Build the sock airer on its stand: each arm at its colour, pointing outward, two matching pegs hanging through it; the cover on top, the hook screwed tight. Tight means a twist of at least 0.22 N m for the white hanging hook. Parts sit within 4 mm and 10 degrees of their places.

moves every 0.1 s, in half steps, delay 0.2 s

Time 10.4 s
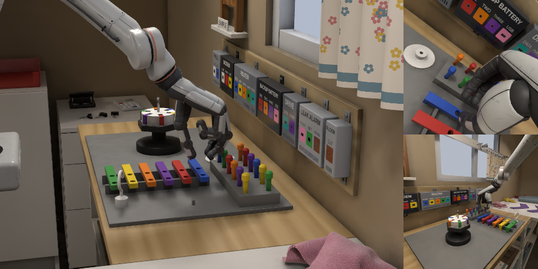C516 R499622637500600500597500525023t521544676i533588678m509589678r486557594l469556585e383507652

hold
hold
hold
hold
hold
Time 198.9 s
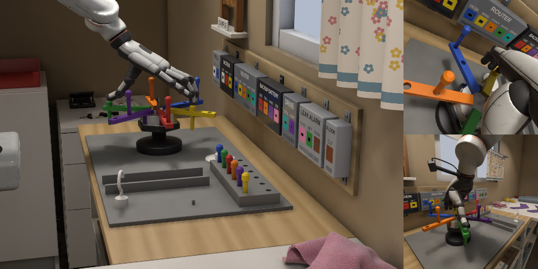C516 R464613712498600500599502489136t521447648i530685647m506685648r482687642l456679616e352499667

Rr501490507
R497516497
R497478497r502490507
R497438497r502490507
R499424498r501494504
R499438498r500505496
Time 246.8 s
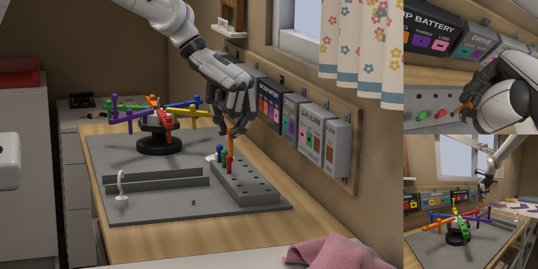C516 R515605630501600500594499467007t521551676i534578678m509581678r485560580l469560572e387509656

R451462594499484502500
R450466596501484502500
R452470597501484502500
R450472596501482502500
R450474598504482501500
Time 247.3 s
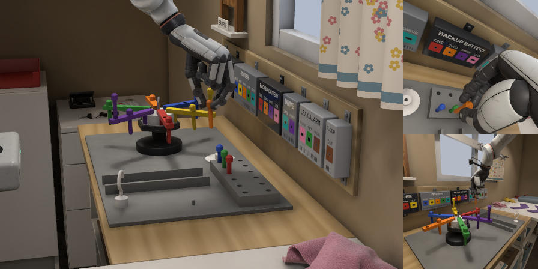C516 R503594654501600499598499481007t521551676i534578678m509581678r485560580l469560572e371502663

R450476598504482501500
R452478599501484502500
R452480599501484502500
R450482598501482502500
R450484598503482503500
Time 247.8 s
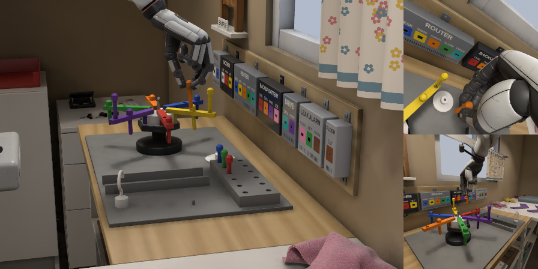C516 R490588681501600499600499497007t521551676i534578678m509581678r485560580l469560572e357500666

R452482599504482501500
R450486598504482501500
R450488598501482502500
R451490601501482502500
R451492603501482502500
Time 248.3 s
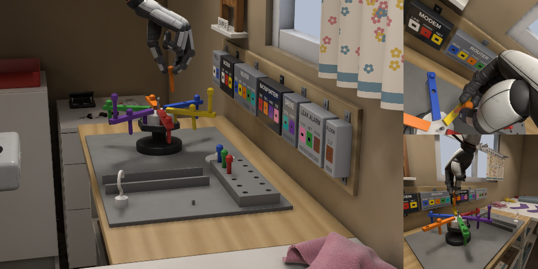C516 R476584707501600499599499513007t521551676i534578678m509581678r485560580l469560572e348499665

R449496600504484501500
R450500598504484501500
R458508584501484502500
R471518560501488502500
R482520536
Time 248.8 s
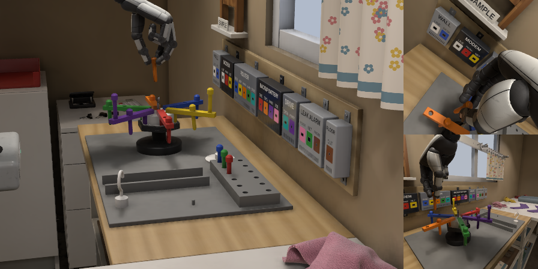C516 R463583734501600499596499528007t521551676i534578678m509581678r485560580l469560572e347499664

R491514516504498501500
hold
hold
R499498498
hold
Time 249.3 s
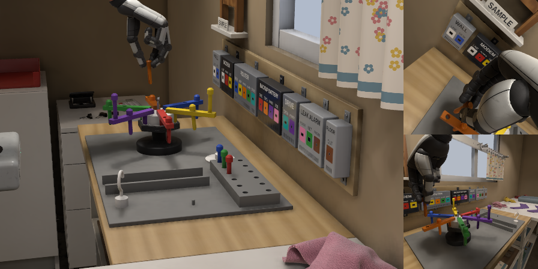C516 R460586741500600500595500532007t521551676i534578678m509581678r485560580l469560572e349499665

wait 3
R501500496
hold
hold
Rt502509497i499496499r500501499
hold
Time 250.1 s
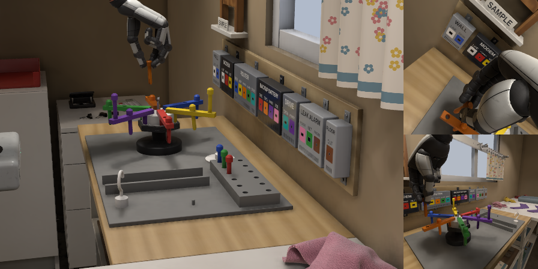C516 R460586741500600500595500532007t521551676i534578678m509581678r485560580l469560572e349499665

R498502499
R498518501495498503500
R498536506490498506500
R499540504
R500532500
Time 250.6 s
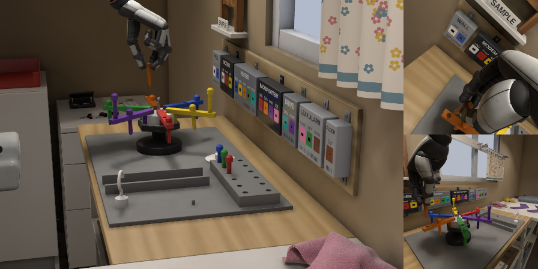C516 R460589741499600498594502533007t522552676i534579678m509581678r486561579l469560572e350499666

R499522498
R499514498
R499510498
R499508498
R499506498
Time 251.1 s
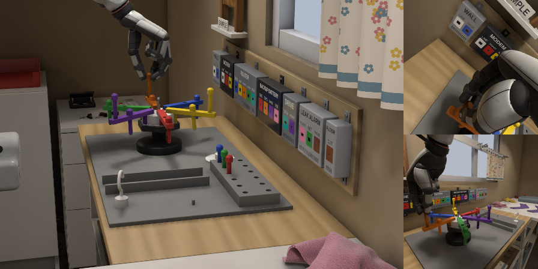C516 R460596742498600496594504533007t522552676i534579678m509581678r486561579l469560572e353500669

R499504498
R499504498
Rt500508498
R501502498
hold
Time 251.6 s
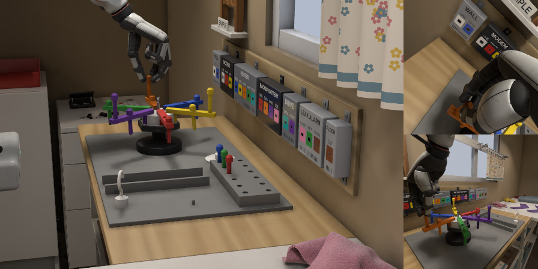C516 R460598741498600496594504533007t522552676i534579678m509581678r486561579l469560572e353500669

hold
R499500498
Rt500507498i499497499m499496498
Rt500502500i500499500m500499500
R499498498t500499500i500501500m500501500
Rt500499500i500501500
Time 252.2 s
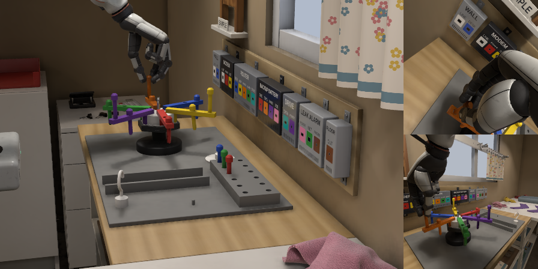C516 R460598741498600496594504533007t522551676i534579678m509581678r486561579l469560572e354500669

R501498498t500498500i500502500m500502500
R501496498t500498500i500503500m500503500
Rt500494500i500508500m500506500r500499502l500499502
R499490498i499508500r500496504
R499482498t500497500r500497509l501497507
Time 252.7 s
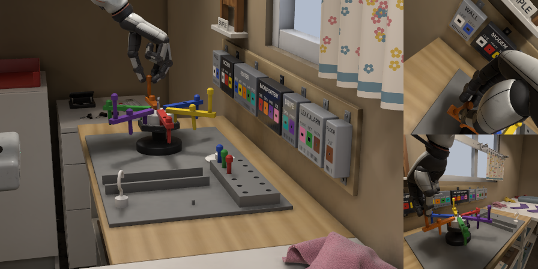C516 R460598741498600496594504533012t522549676i535581678m509584678r486561579l469560572e354500669

R501470498r500499506l502496506
R502462494500502500500r500500504l501498507
R510466480500504500500r500500503l501499506
R517474461500508500500r500500503l500501504
R530486436500512500500r500500503l501500503
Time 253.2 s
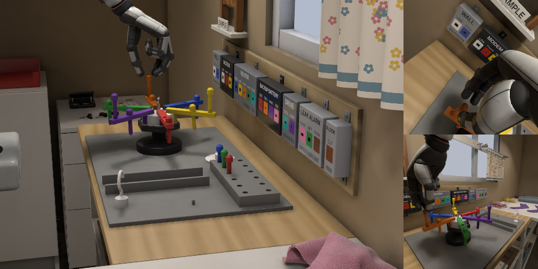C516 R460592741498600496594503533023t522544676i534589678m509588678r486558588l470555580e352499668

R542492418501514498500r500500503
R546502409501516498500r500500503
R547506407501518498500
R547510405499518498500
R548512403499518498500
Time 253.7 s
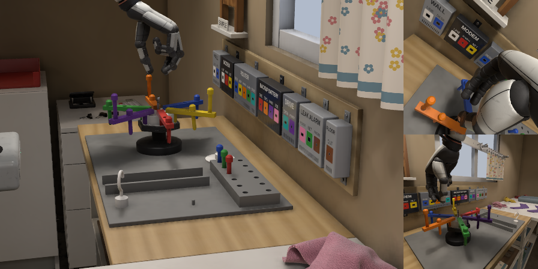C516 R469589724498600497598503522023t522544676i534589678m509588678r486557592l470555585e350499666

R547516405499518498500
R549516406499516498500
R547516407499516498500
R547518407499518498500
R547520407499518498500
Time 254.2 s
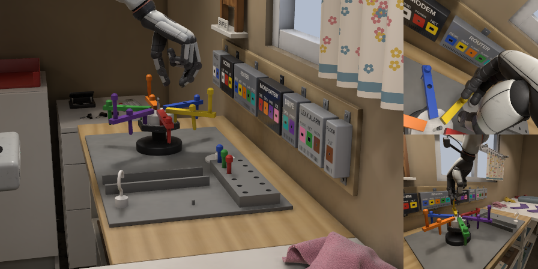C516 R482592699498600498600502506023t522544676i534589679m509588678r486557593l470555585e355500666

R547522407499518498500
R547522407499518498500
R547522407499518498500
R546526409499516498500
R546528409499516498500
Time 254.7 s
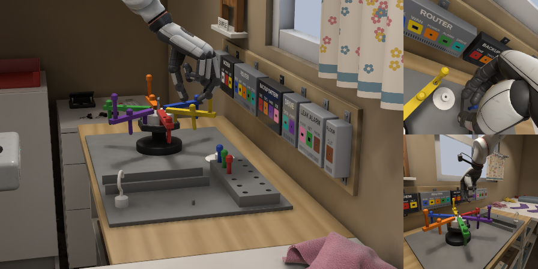C516 R495598674498600499599501490023t522544676i534589679m509588678r486557593l470555585e365501666

R546530409499518498500
R546532409499518498500
R545536413499516498500
R542538418499516496500
R533542434499512496500
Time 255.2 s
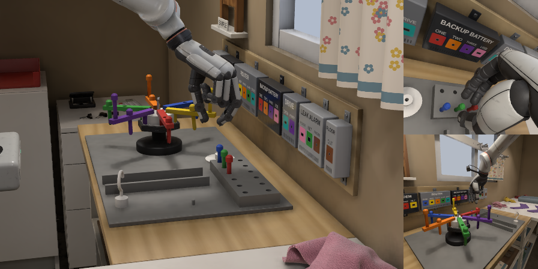C516 R508606650499600500597501474023t522544676i534589679m509588678r486557593l470555585e379505662

R521540456499508498500
R510524480
hold
hold
R499498502
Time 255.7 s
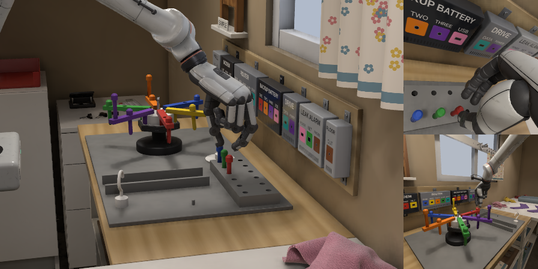C516 R516616635499600501594501465023t522544676i534589679m509588678r486557593l470555585e390510657

R500502500
R497516503498502499500
R495530505
R495536505500502500500
R498530501
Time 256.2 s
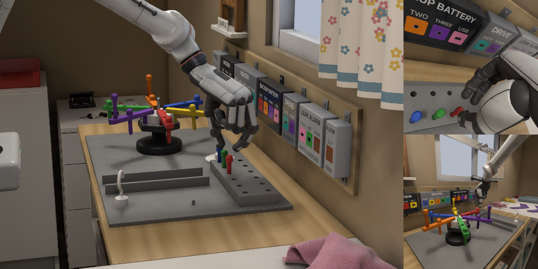C516 R516617635500600500594500465023t522544676i534589679m509588678r486557593l470555585e390510657

R498522499
R498514499
R496506499
hold
R498498501
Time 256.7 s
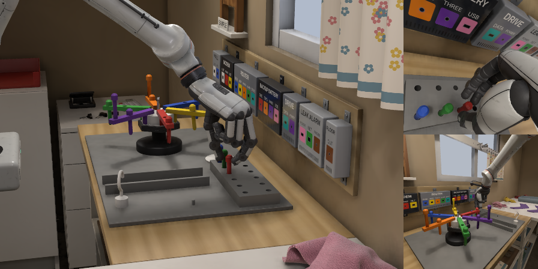C516 R516625635500600500593500464023t522544676i534589679m509588678r486557593l470555585e393512657

hold
Rt499502500i500496499m500497500
R498498499t499504500i500493499m500495500
Ri500494500
Rt500504500i500496500m500495500
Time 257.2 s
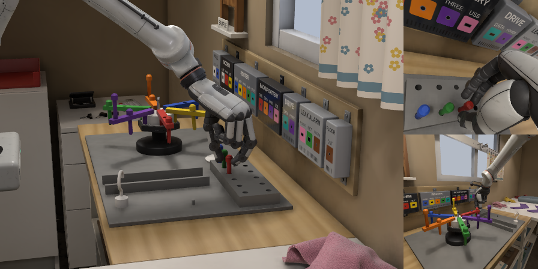C516 R516625635500600500593500464022t522545676i534589678m509588678r486557593l470555585e393512657

Rt500504500i500496500m500495500
Rt500504500i500495500m500495500
Rt500499500i500495500m500500499
Ri500495500m500501499
Rt500504499i500499499m500497499
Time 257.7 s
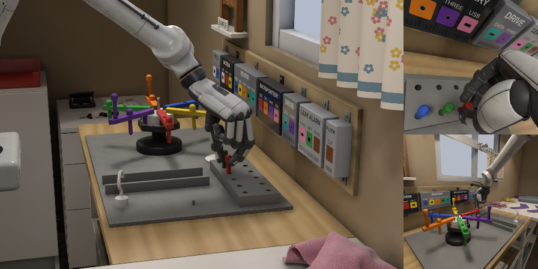C516 R516625635500600500593500464010t521549677i534580678m509581679r486557593l470555585e393512657

Rt501509498i499499499m500495499r500500498l500500498
Rr500500496l501500496
Rt501508498i499498499r500500496
Ri499497499m499495498r500500496l501501496
Rr500500496l501501496
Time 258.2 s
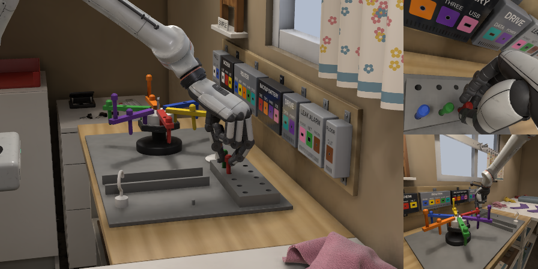C516 R516625635500600500593500464008t522550677i534579678m509581678r486557591l470556583e393512657

Rr500501496
R498496499t500508498r500501496l500501497
R498490499r500501496l500501497
R498468499
R498446501t499507498r499501497l500501497
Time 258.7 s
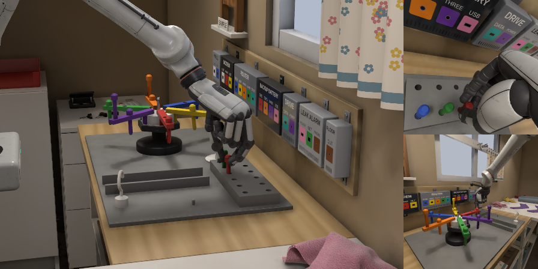C516 R516625635500600500593500464008t522550677i533579678m508580678r486558585l470557577e393512657

R492432506500498500500t499508498
R486430515500494500500r499502498l500501498
R473428530500486500500i500496499r500502498
R459428544500480500500t500509498m500495498l500501499
R447432556500476500500t500510497m500494498r500502499
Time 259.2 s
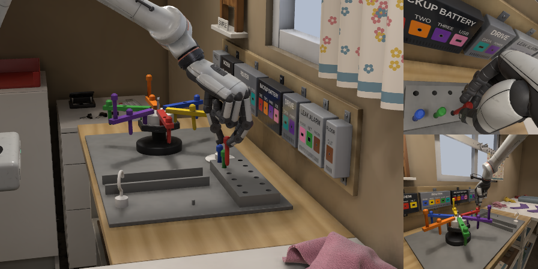C516 R514612637500600500594499466007t522551677i533579678m508580678r486559581l469558573e387508658

R444438561501474502500
R441446564501472502500t499510497m500493497
R440450566501470502500
R438454568501470502500
R438458568503470503500
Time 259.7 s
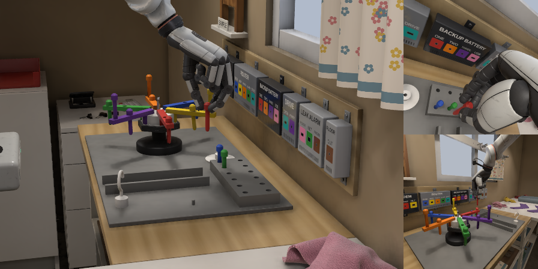C516 R501595651501600499599499488007t522551677i534578678m509581679r486561580l469559572e368502662

R435462571503468503500
R435468571501468502500
R437478570501470502500
R441490562503472503500
R459506544503478503500
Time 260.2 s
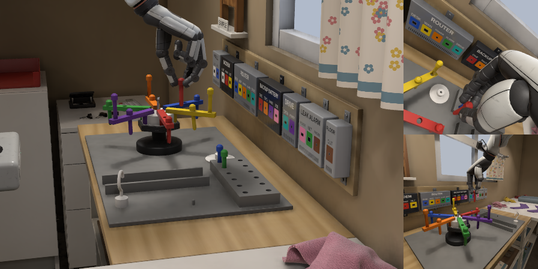C516 R483583672501600498598499519007t522551677i534578678m509581678r486561580l469559572e348499665

R474518526501488502500
R489518511501494502500
R495508503
R498500499
R498500499502500501500
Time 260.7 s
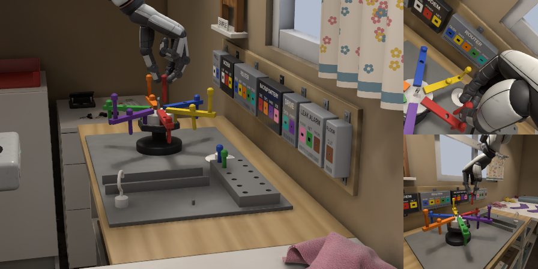C516 R475585681501600499595500532007t522551677i534578678m509581678r486561580l469559572e344499665

hold
hold
R502518499
R502538499501500498500
R502542499
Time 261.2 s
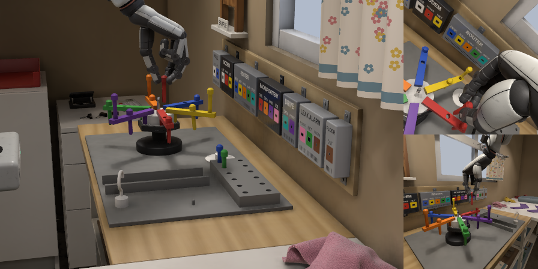C516 R475586681500600500595500533007t522551677i534578678m509581678r486561580l469559572e344499665

R501532498
R498522499
R498516499
R498510499t499509497m499492496
R498508499
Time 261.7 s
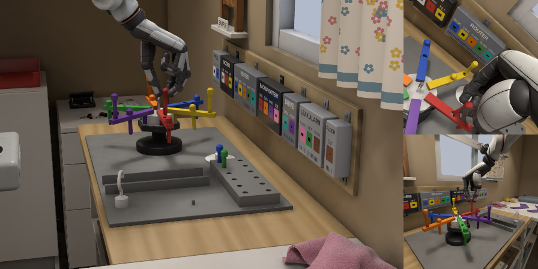C516 R475595680501600500595499533007t522551677i534578678m509581678r486561580l469559572e347499665

R500506500
R500506500
hold
R498504499
R498504499
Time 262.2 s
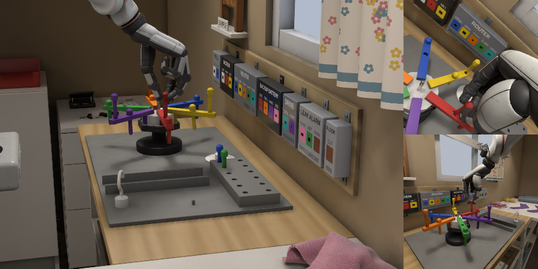C516 R475597681501600500595499532006t522551676i534578678m508580678r486561580l469559572e347499665

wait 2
Rt499504499i499499500m500496499
R498500499t500501500i500499500m500499500
Rt500499500i500501500m500501500
R498500499t500499500i500502500m500502500
R500498500t500498500i500503500m500503500
R500496500t500497500i500503500m500503500
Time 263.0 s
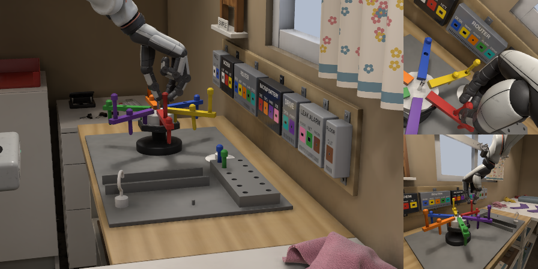C516 R475597681501600500595499532009t522549677i534578678m508581678r486561580l469559572e347499665

R500490500t500494500i500510500m500507500r500497504l501497503
R499484498t500496500i500508500r500498504l500498504
R499470498t500498500r500497510l501497508
R501460496500502500500m501501500l500500505
R512462487500508500500r500500505l501499503
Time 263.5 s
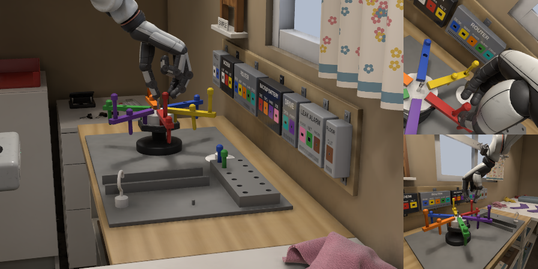C516 R475595680501600500595499532023t521544677i534588678m508589678r486559583l469557576e347499665

R525476476500514500500r500500503l501500502
R542494462500520500500r500500503l501500502
R553508450500526500500l500500502
R562520442500532500500r500499502l500500503
R564530441500534500500
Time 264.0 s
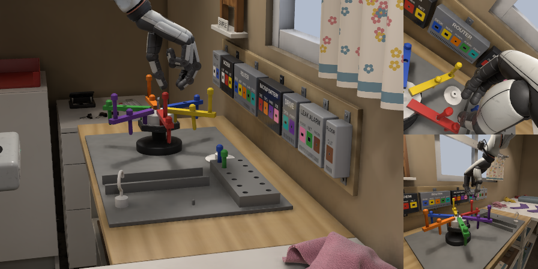C516 R482588674501600500598499521023t522544677i534589678m509589678r486558592l470556582e349499665

R565536439498534499500
R563542439498534499500l501499501
R562548441499534498500
R560552442499534498500
R557558445499530498500
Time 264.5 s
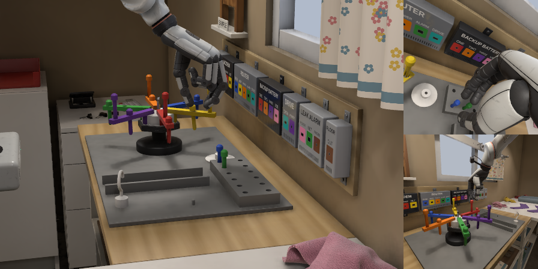C516 R499598658499600501599501489023t522544677i534589678m509589678r486557594l470556585e366501663

R551560452497526497500
R537558465497520497500
R520548481499512498500
R507528491499506498500
hold
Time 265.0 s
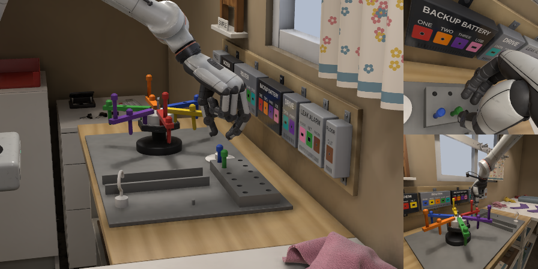C516 R513613646499600501594501466023t522544677i534589678m509589678r486557594l470555585e385507661

hold
R498498499498500499500
hold
hold
hold
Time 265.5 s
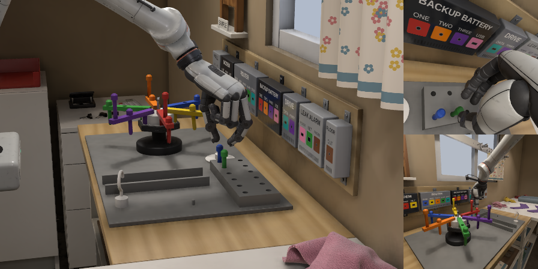C516 R513616645500600500593500464023t522544677i534589678m509589678r486557594l470555585e387508661

hold
R498496501
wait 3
R496514501
R493528502
R494536500
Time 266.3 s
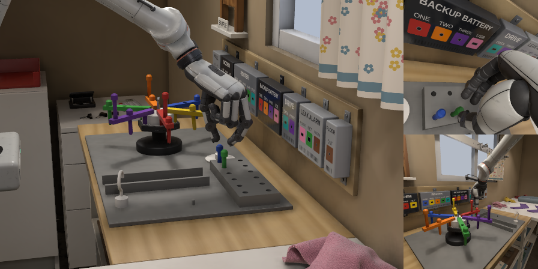C516 R513616646500600500593500464023t522544677i534589678m509589678r486557594l470555585e387508661

R496532499
R496524499
R498516499
hold
hold
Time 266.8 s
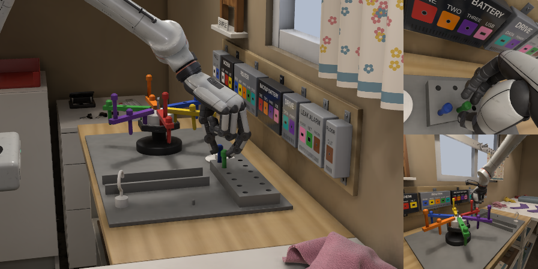C516 R513624646500600500593500464023t522544677i534589678m509589678r486557594l470555585e390510661

R498498501
hold
Rt500503500i500497500m500497500
Rt500506500i500494500m500494500
hold
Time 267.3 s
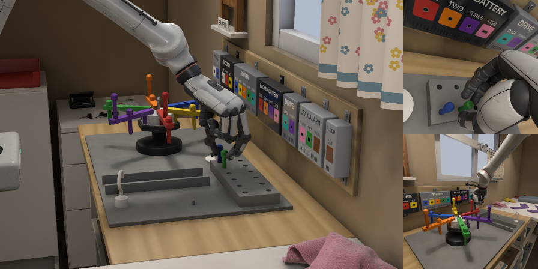C516 R513625646500600500593500464023t522544677i534589678m509589678r486557594l470555585e390510661

Rt500505500i500494500m500494500
Rt500505500i500494500m500494500
Rt499500500i500494500m500499500
Ri500494500
Rt500504498i499498499m499496498
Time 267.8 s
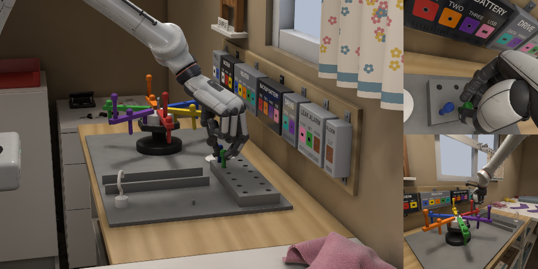C516 R513625646500600500593500464010t522550677i534581678m509582679r486557594l470555585e390510661

Rt501509498i499498499m499494498r500501498l500501498
Rt501511498m500493498r500500496l501500496
Rt501510498i499497499m500495498r500500496l501501496
Rr500500496l501501496
Rr500500496l501501496
